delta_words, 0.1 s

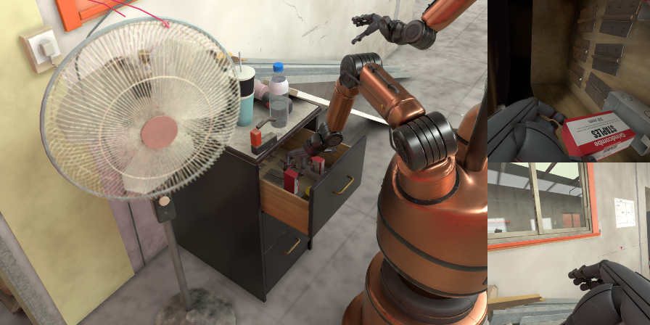R 308 625 1358, -84 45 29, 17 -29 94, 81, tips 13 -10 103, 18 89 104, 3 90 105, -11 90 102. L 100 1104 1234, -31 84 -44, 77 -4 -63, 29, tips 14 -11 105, 13 -67 105, 5 -38 53, -9 -36 47. Camera 1245, -4 64 76, 100 7 0

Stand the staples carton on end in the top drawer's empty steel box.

R right 0 L left 10 down 17 away 11 tipaway 1 tipright 1 close 15t499486498i501514497m500500500r500500500
